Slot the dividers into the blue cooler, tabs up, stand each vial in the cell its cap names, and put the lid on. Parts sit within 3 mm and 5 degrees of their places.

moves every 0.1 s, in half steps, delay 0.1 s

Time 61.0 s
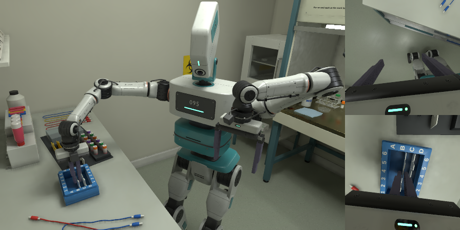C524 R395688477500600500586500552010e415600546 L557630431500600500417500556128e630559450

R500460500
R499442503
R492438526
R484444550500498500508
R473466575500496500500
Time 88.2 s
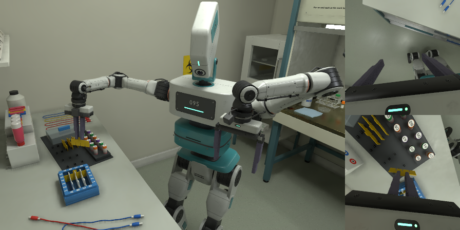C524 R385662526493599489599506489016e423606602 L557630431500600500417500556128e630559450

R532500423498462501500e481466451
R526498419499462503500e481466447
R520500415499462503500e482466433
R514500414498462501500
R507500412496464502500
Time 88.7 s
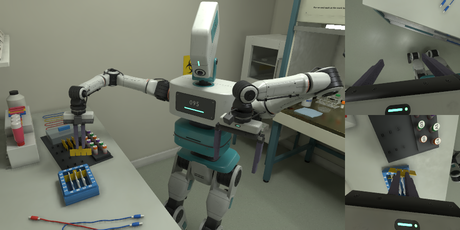C524 R392662504496599487597507525016e417597587 L557630431500600500417500556128e630559450

R504504414497464504500
R501512422499470503500
R500520434498478501500
R497522457
R498522481498498501500
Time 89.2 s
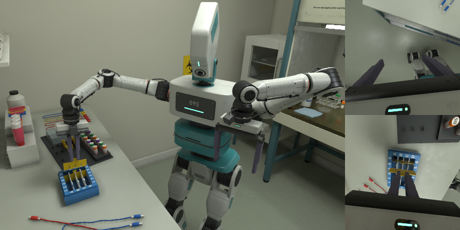C524 R393665483499599486586508550016e414593566 L557630431500600500417500556128e630560450

hold
R500504500
R500500500
hold
R500502500
R500512500500498500500
R500524500
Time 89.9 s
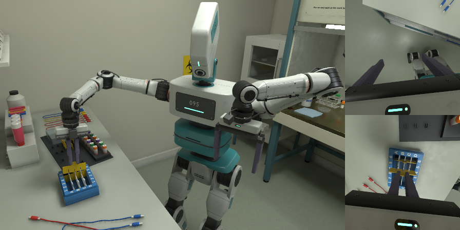C524 R392668482499599485586509550016e414594564 L557630431500600500417500556128e630560450

R500524500
R501516502
R504510503
R505508502502500499500
R501510502506500493500
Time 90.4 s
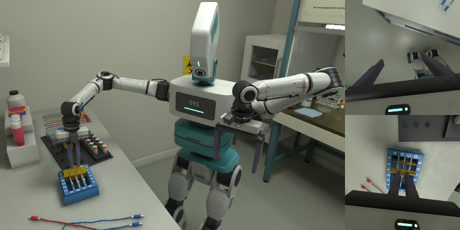C524 R392672482499599485586509551016e414595564 L557630431500600500417500556128e630560450

R497514499507500488500
R497526499506500490500
R497536499504500494500
R499540498
R499536498
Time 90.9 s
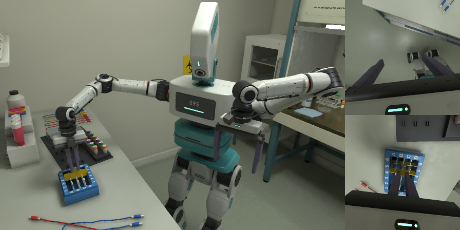C524 R392678482506599489586501551016e413598559 L557630431500600500417500556128e630560450

R500522500
Re500494496
R500500500
hold
R500500500500500500510
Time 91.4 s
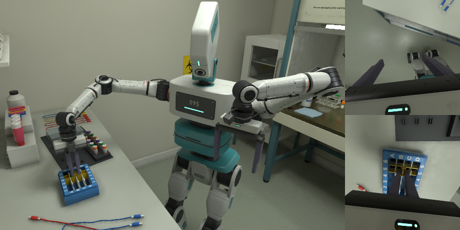C524 R392683482506599490586500551016e413598558 L557630431500600500417500556128e630559450

R500500500500500500505
hold
hold
R500498500
R500490500
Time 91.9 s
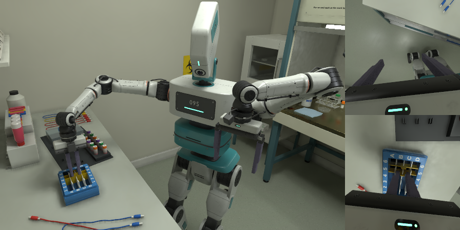C524 R392683482506599490586500551021e413598558 L557630431500600500417500556128e630559450

R498478501
R496458506
R494444516500502500500
R487456537502514499500
R478478557503526501507
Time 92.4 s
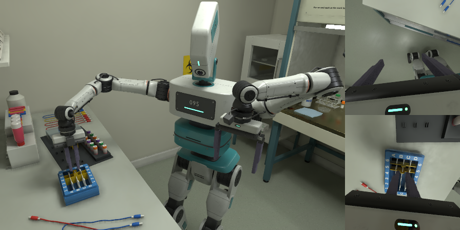C524 R391675484506599489586500550021e414596560 L557630431500600500417500556128e630559450

R473494568503534501500
R473498568504536500500
R473500568504536500500
R470500567503536501500
R466502569503536501500
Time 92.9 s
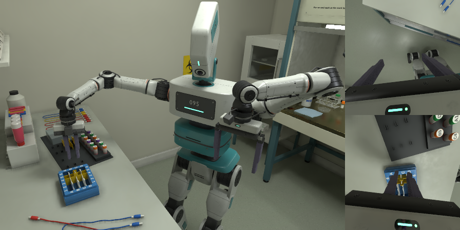C524 R385672501502600491597500522028e414597575 L557630431500600500417500556128e630559450

R465500570504536500500
R465500570504536500500
R462500569504536500500
R461500567504536500500
R459500568504536498500
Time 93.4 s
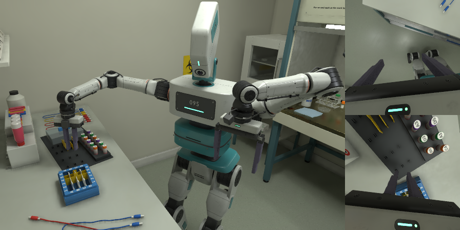C524 R375672520499600493599500488028e417600588 L557630431500600500417500556128e630559450

R458500566504534498500
R457500567504534500500
R456500565504536500500
R457500563504536498500
R457500558502536499500
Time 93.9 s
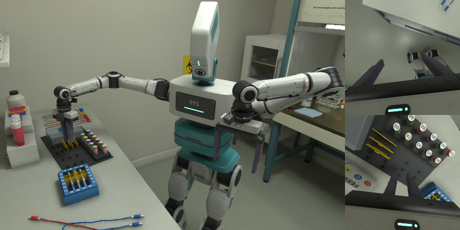C524 R364672539499600497589500455028e419603593 L557630431500600500417500556128e630559450

R456502556503536501500e501492497
R456504556504536498500
R454502553504534498500
R461514547502526499500
R467524538503518501500
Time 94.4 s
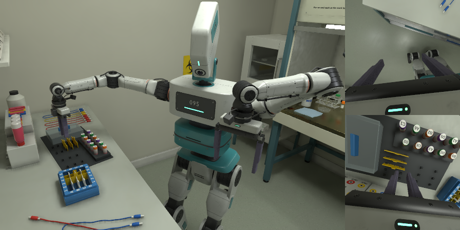C524 R352672555500600499569499428028e418601591 L557630431500600500417500556128e630559450

R480526523503510501500
R491522509
R496512502
R498504501
hold
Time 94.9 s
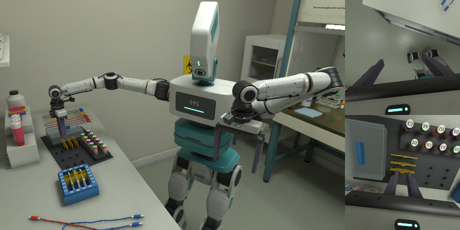C524 R347678560500600500563500422028e417602588 L557630431500600500417500556128e630559450

hold
R500506500
R500514500
R500526500
R500532500
R500528500
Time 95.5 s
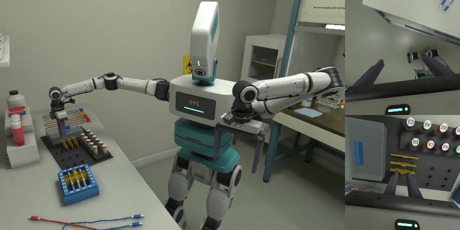C524 R347681560500600500563500422028e416603588 L557630431500600500417500556128e630559450

R500518500
R500508500
hold
hold
R500500500500500500472
